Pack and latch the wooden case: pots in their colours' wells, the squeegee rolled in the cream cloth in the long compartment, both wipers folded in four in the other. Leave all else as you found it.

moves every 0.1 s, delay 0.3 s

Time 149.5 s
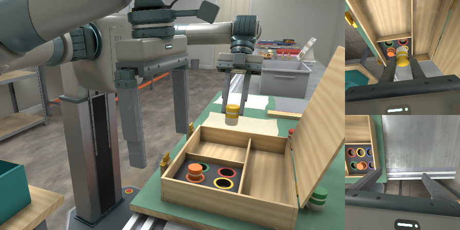C520 R498551347508600496450500413128e414514362 L543566420482587454594501466039e574514534

L485550457
L490555470
L493554481
L497546491
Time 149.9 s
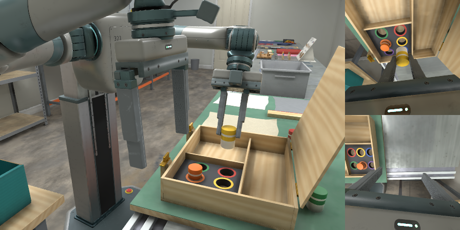C520 R497551347508600496450500413128e414514362 L538578403482587454594501466039e566521518

L498536497
L499522500
L499511501
hold
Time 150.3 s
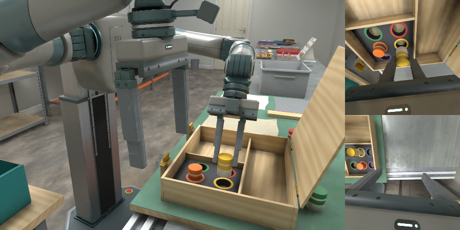C520 R498551347508600496450500413128e414514362 L536593397483587453594500466039e563530513

hold
hold
hold
hold
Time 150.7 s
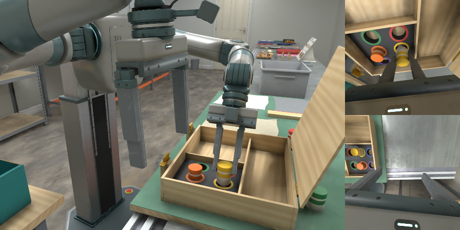C520 R498551347508600496450500413128e414514362 L536596397483587453594500466039e562532513

hold
L500498503e500496500
Le500496500
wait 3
L500499502
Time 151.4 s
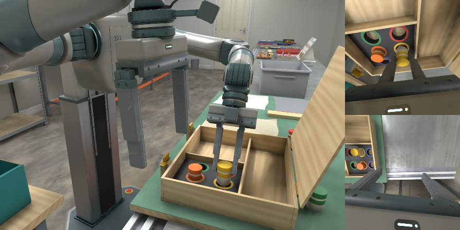C520 R498551347508600496450500413128e414514362 L536596397483587453594500466039e563531513

L500500502
L500502502
L500503502
L500503501
L500504501
L499505501
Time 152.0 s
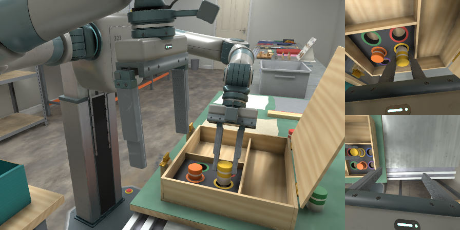C520 R498551347508600496450500413128e414514362 L536597398483587453594500466039e563531513

L499507502
L499507502
L499508502
L500508501
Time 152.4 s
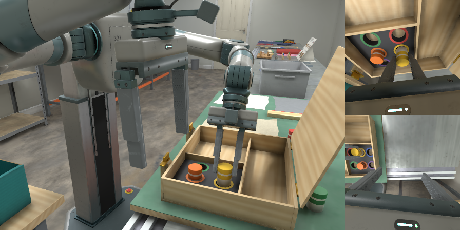C520 R498551347508600496450500413128e414514362 L536598398483587453594500466039e562532513

L500508501
hold
hold
hold
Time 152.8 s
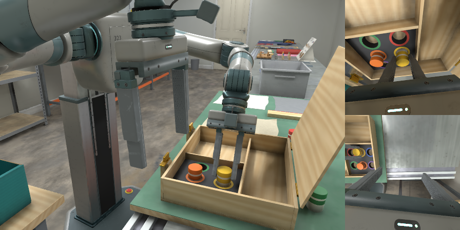C520 R498551347508600496450500413128e414514362 L536601398483587453594500466039e562534513

hold
L499499502500500500510
hold
hold
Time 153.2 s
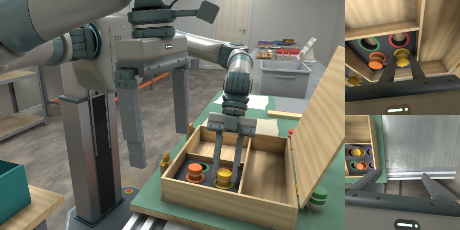C520 R498551347508600496450500413128e414514362 L536602398483587453594500466039e562534513

hold
L500499501
hold
hold
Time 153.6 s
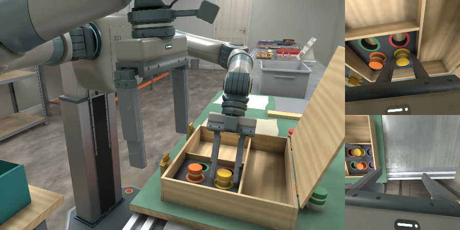C520 R498551347508600496450500413128e414514362 L536602398483587453594500466049e562534513

hold
L499489502
L500478503
L502462507
L505451513
L511445524500499500500
L517445535500498500504
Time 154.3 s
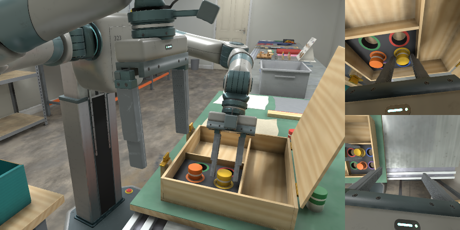C520 R498551347508600496450500413128e414514362 L536598398483587453594500466049e563532514

L524450545500495500500
L529458552500492500505
L533466557500490500500
L537473560500490500503
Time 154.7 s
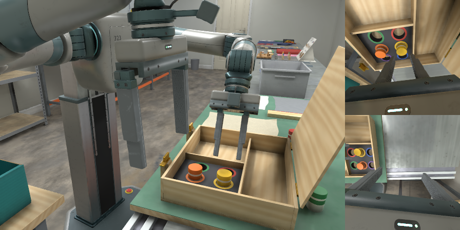C520 R497551347508600496450500413128e414514362 L540583405484587453595500467053e569522522

L540479561500489500500
L542485561500489501503
L544489560500489501500
L545492560501489500500e512495562
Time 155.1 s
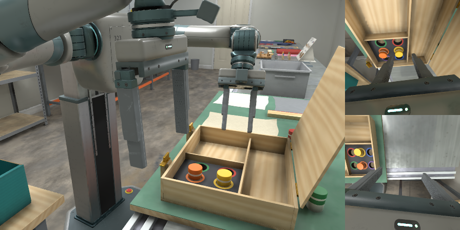C520 R498551347508600496450500413128e413514362 L550573422489587451597500477060e577516541

L547495559501489500500e509497561
L549498558501489500500e506498558
L551501556501489500500e503500555
Re503501500 L553504554500489500500
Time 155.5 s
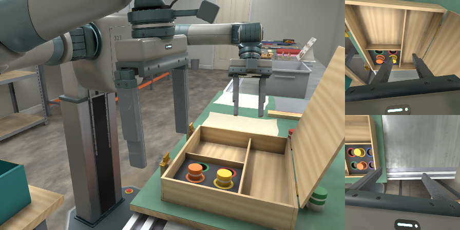C520 R498551347508600496450500413128e413514362 L563569440495586450599500489063e581514561

L555506552500489500500
L557508549500489500500
L558515545500489500500
L559520540500489500500
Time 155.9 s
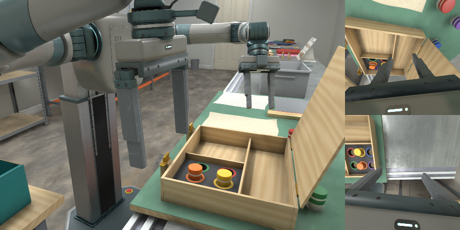C520 R497551347507600496450500413128e414514362 L579570457500587450600500501063e581514578

L560528533500490500500
L559535525
L553545515500495500500
L546552506
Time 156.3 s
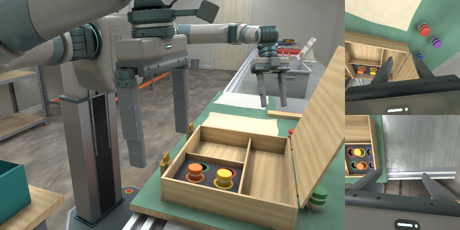C520 R497551347508600496450500413128e413514362 L599576472506587450599500514063e580518589

L534555498
L524553494
L513545493
L507535494
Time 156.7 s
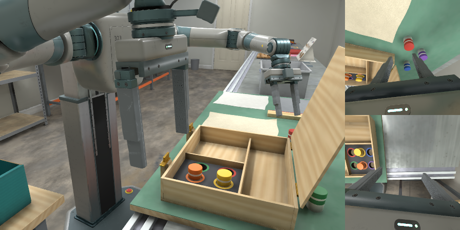C520 R498551347508600496450500413128e413514362 L613588475508587451598501517063e580526589

L502521496500500499500
L500511499
hold
hold
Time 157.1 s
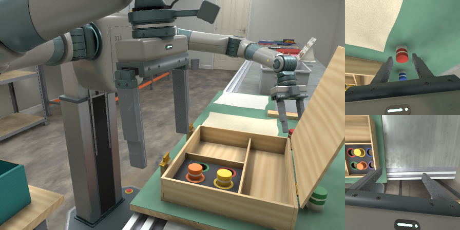C520 R498551347508600496450500413128e413514362 L618602473508587451598501518063e580533584

hold
hold
hold
hold
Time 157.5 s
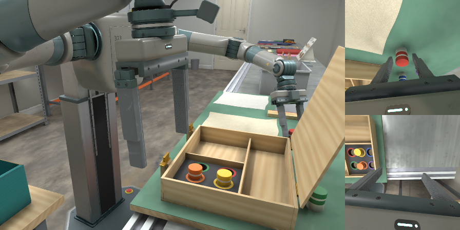C520 R498551347508600496450500413128e413514362 L618604473508587451598500518063e580534584

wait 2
L500499500500500500496
hold
L499499500500500500496
L499499501
L499499501500500500496
hold
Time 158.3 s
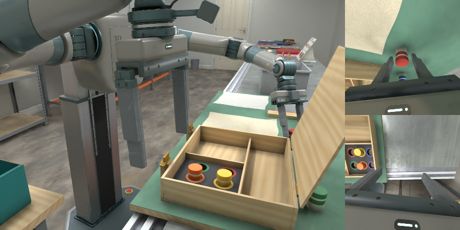C520 R498551347508600496450500413128e413514362 L618604472508587451598500518055e580534584

L500499501500500500496
hold
L499499501500500500496
hold
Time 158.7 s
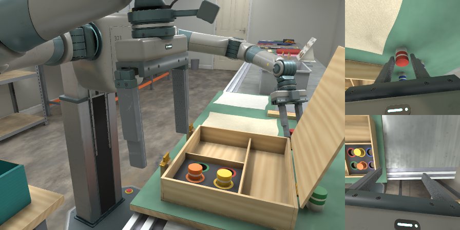C520 R498551347508600496450500413128e413514362 L618604472508587451598500518047e580534584

L499499501500500499496
hold
L500499502500500500496
hold
